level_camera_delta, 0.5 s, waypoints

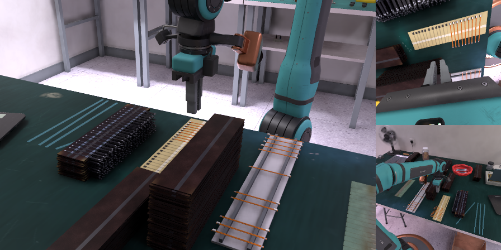R 17 336 724, 0 100 1, 43 -1 90, 10. Camera 470, 1 47 88, 100 -1 0

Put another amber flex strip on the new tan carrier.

R556474383499500500500
